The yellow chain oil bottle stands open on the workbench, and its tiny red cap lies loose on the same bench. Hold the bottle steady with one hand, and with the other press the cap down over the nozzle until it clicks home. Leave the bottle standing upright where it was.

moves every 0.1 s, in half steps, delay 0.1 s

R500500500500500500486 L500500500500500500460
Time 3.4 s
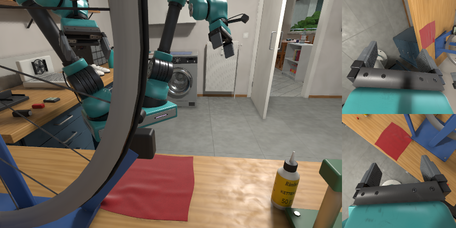C524 R443516390541566437421492440094 L552526455509579439437457435094

R509508496499500503500 L503506488501502497460
R524518489500498504500 L507514468501506493460
R542532481499496507500 L515522447501510488460
R555542472496496511500 L518530430501514484463
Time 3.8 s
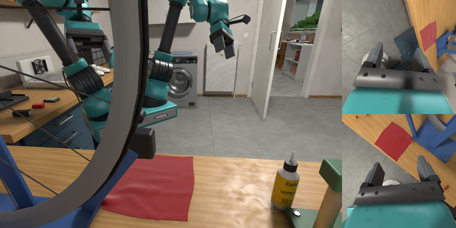C524 R446519388541566437421490439080 L553528450510579439433460437066

R565548470494496511500 L521536417501516482500
R569550468492496510500 L523538412498518481500
R573554466489496510500 L523540408497518484500
R572552465487496506500 L523538408496518486500
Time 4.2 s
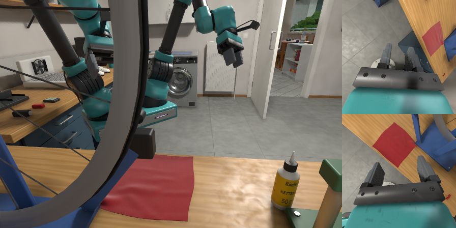C524 R461530381537566435425480437080 L558536432513578438421470446034

R572552465486494504500 L523538406493520485500
R573552466486494502500 L523538408490522489500
R573550466487494500500 L522536408490522492500
R573550466485494496500 L525536407490522492500
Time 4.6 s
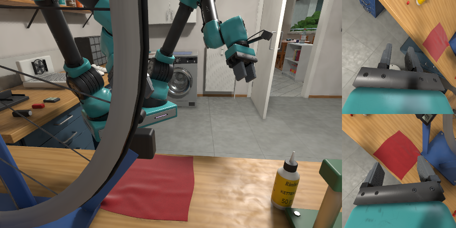C524 R478541374538560430428472436080 L563544412509574433411476461034

R571550467486494493500 L523534408490524492500
R573552466487492491500 L523534408490524492500
R575552463490492487500 L524536405490526493500
R574548466491490485500 L523534408490526493500
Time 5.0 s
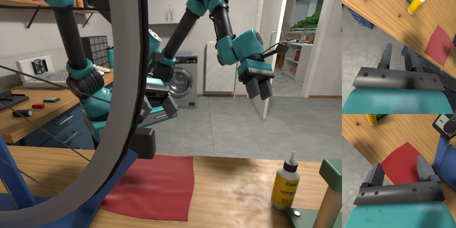C524 R496554365547550427430471435080 L568553388500568427404480481034

R575548463492488484500 L522540408492526493500
R575544461493488481500 L515540409491526491500
R576542458495488476500 L511546409491528491500
R575538457496488473500 L504548412493530490500
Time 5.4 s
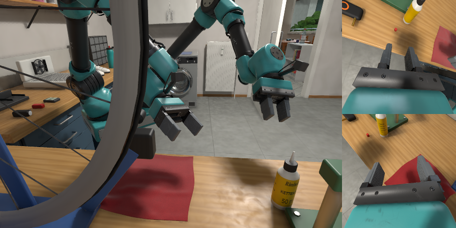C524 R511563358558540429432476430080 L572562371491565424401485499034

R577538451500486471500 L495558414496530491500
R575532452502486471500 L489558419497530488500
R568530455503486472500 L484558428499528487500
R558524460502486475500 L484552441501524488500
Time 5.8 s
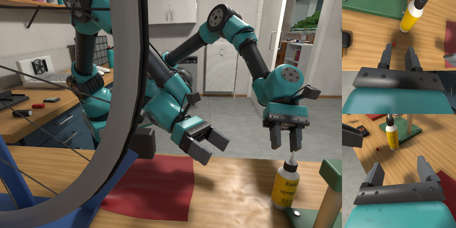C524 R530571347574525438437492422080 L570576351478565427403495524034

R544518466502490479500 L486542456500518491500
R528510476502494486500 L490530469499512494500
R516504486501496493500 L492514484500508496500
L497504493
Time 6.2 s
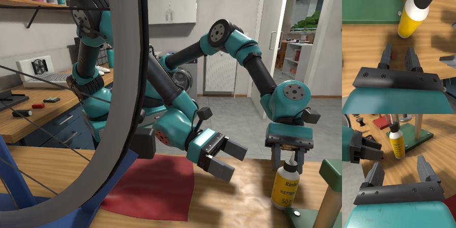C524 R538574342580518443442500418080 L567583344474567430406500534034

hold
hold
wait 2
R499500498
L503504501
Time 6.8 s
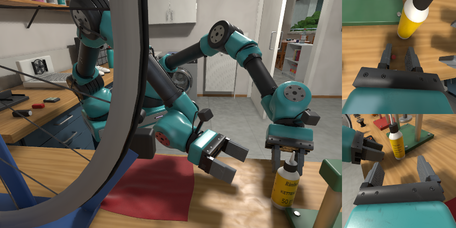C524 R538574342580518443442500418080 L567583344474567430406500534034

L507508501
L507510501
L505508502
L507508501
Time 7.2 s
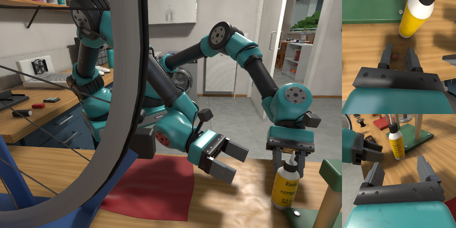C524 R538574342580518443442500419080 L568584344474567430406500534034

L508510503500500500492
L505510502
L503510501
L502510499
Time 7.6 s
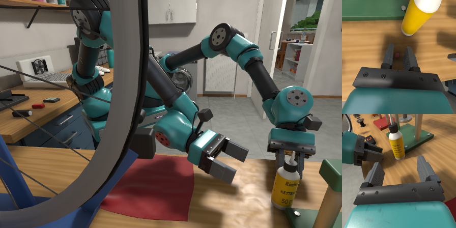C524 R538574342580518443442500419080 L570587345474567430406500534026

L500508500
L500508500
L500508500
L500500500
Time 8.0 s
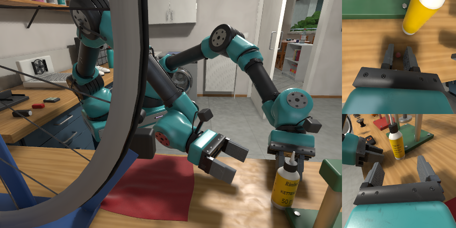C524 R538574342580518443442500419080 L570588345474567430406500534026

hold
hold
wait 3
L500500500500500500495
L500498500500500500474
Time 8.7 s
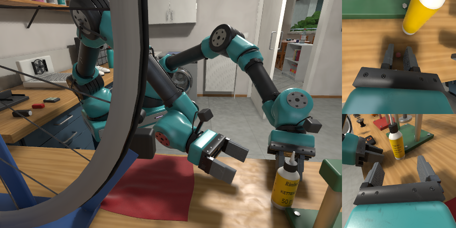C524 R538574342580518443442500419080 L570588345474567430406500534026

hold
hold
hold
hold
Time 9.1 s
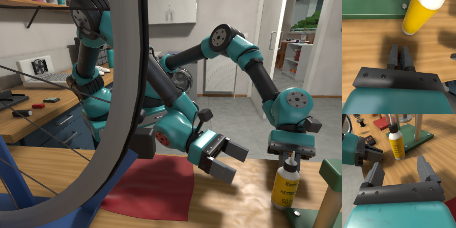C524 R538574342580518443442500419080 L570587345474567430406500534010

hold
R514502491500500500495 L498482501
R530504479 L498462501500498500500
R546508470 L500442500500496500500
R554508464 L499430498500496500500
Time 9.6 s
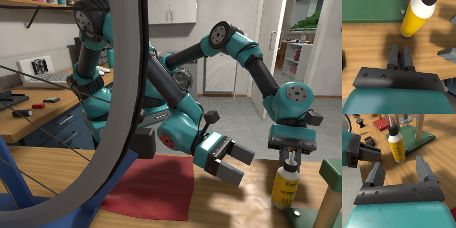C524 R544575338580518443442500419075 L570580345475567430406500533010

R561508461 L497420499
R563508460 L496416500500498500500
R555510466 L492416497500496500500
R540506473500500500481 L487420495500496500500
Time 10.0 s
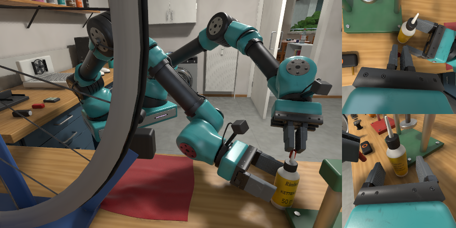C524 R556577330580518443442500418075 L569564344477567429405500531010

R528504480 L480430496
R521502488500500500467 L477442493500498500500
L477464493
R504500498 L480478496500498500500
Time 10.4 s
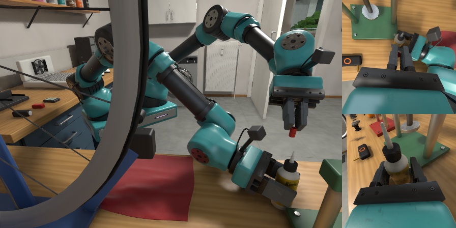C524 R561577327580518443442500418046 L565550343479567429404500529010

L488490499
hold
hold
R500502500500500500496 L494502478
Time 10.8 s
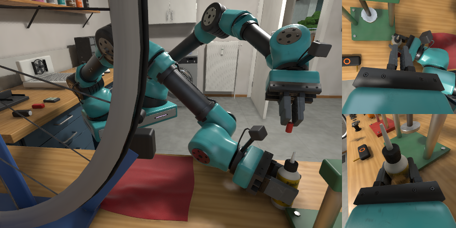C524 R561577326580518443442500419039 L562548343479567429404500528010

L486500456
L481502445
L485502449
L485506458
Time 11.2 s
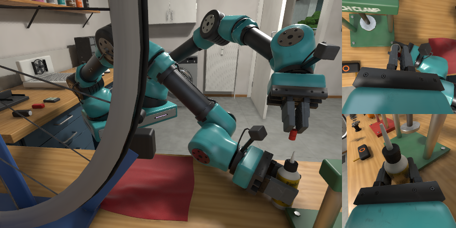C524 R561577326580518443442500419039 L560548334479567429404500528010

L491506476
L498508490
L500512496
L502514499
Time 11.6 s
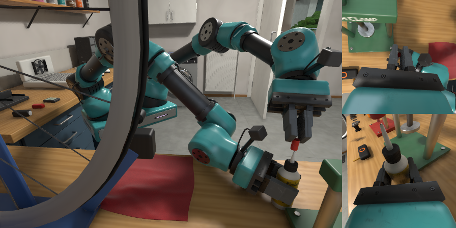C524 R561577326580518443442500419039 L558550329479567429404500528010

L500516500
L500514500
L500516500
L501516502
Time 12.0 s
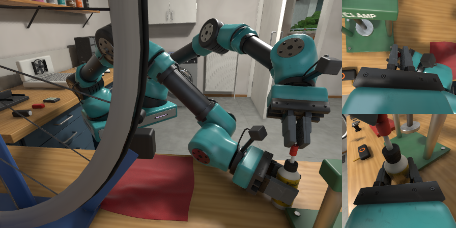C524 R561577326580518443442500419039 L558553329479567429404500528010

L501518502
L500518500
hold
hold
L497508499
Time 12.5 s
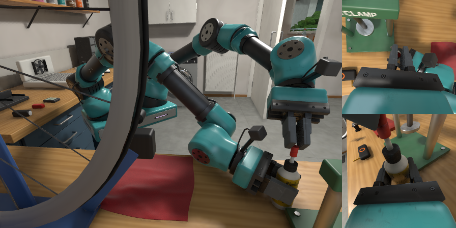C524 R561577326580517443442500419039 L559554329479566428404500528010

L497500499
L497498499
hold
hold
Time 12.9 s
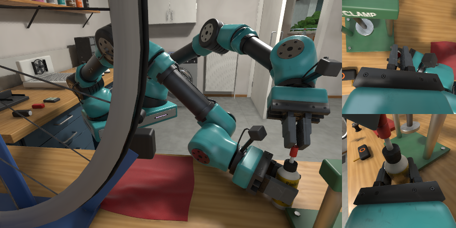C524 R561577326580518443442500419039 L558554329479567429404500528010

R500500500500500500500
hold
hold
L500498500
R500500500500500500515 L500498500500500500516
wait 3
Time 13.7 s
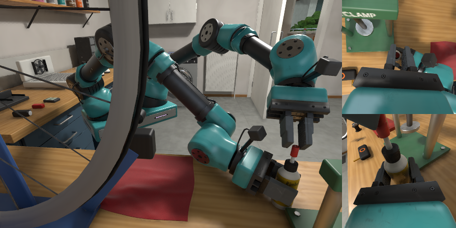C524 R561577326580517443442501419052 L558553329479567429404500528026

R500500500500500500540 L500500500500500500540
R487498510 L503486505500500500540
R471494522 L504470514500500500540
R453486533498500501500 L508454527500500500540
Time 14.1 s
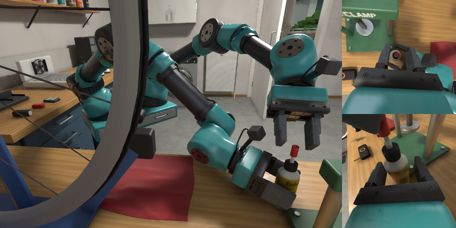C524 R560577327580518443442501419072 L558552329479567429404500528044

R441484543 L511446539501500502540
R431478550 L517442552500500500532
R429478551 L518448558500500500500
R434476548 L518454558
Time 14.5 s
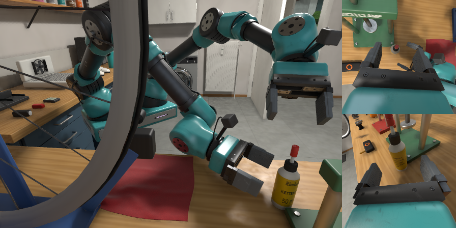C524 R548574336580518443442500419094 L561541337479567429404500528080

R445480539 L515466552
R461484529 L511476539
R472488520 L510484526
R485494511 L507492515
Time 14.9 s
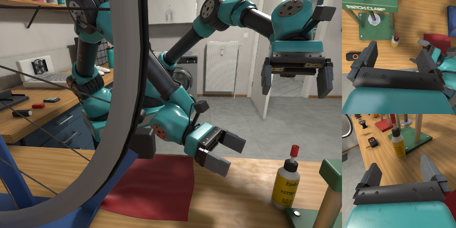C524 R535569346580517443442500419094 L564533349479567428404500528094

R495498504
hold
hold
hold
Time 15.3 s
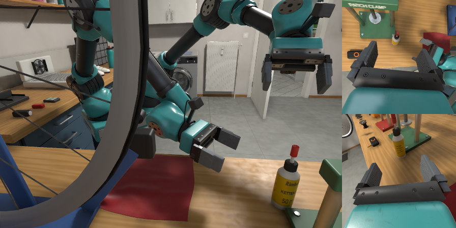C524 R533569347580518443442500419094 L565532350479567429404500528094

hold
hold
hold
hold
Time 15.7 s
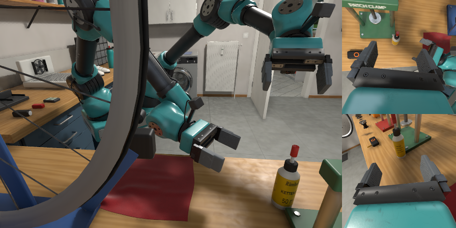C524 R533569346580518443442500419094 L565532350479567429404500528094

hold
hold
hold
hold
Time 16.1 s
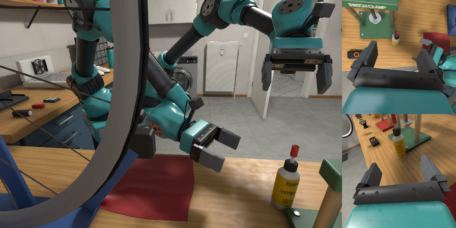C524 R533569346580518443442500419094 L565532350479567429404500528094

done
